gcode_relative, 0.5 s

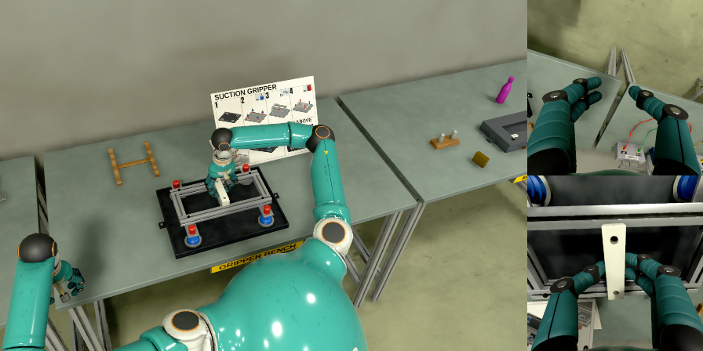R 514 -154 104, 2 3 -100, 26 97 3, 20, tips 0 -19 145, 12 18 146, -12 18 146. L 381 417 198, 14 0 -99, 0 100 0, 38, tips 0 28 145, 12 -27 147, -12 -27 147. Base. Camera -344 413 1242, 52 -46 -72, -61 -79 6

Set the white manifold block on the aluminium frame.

T1 G91 G1 X0.0 Y0.0 Z0.0 A0.0 B0.0 C0.0 S39.6
T1 M100 (thumb) 0.0 -24.4 5.6
T1 M100 (index) 0.0 19.5 3.6
T1 M100 (middle) 0.0 22.1 4.6
